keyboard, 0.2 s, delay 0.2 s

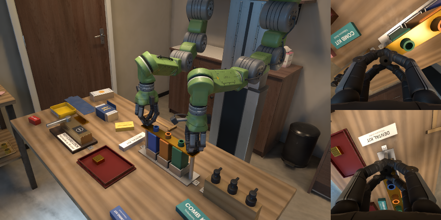R -65 522 879, -1 100 1, 86 0 52, 0, tips 20 -1 145, 18 7 146, -18 4 144, -18 -4 145. L 116 523 699, 0 100 0, -15 0 99, 0, tips 20 1 145, 18 -7 145, -18 -4 144, -18 6 145. Base. Camera 1496, 1 47 88, 100 -3 0

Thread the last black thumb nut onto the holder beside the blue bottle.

R> e25 L> e25
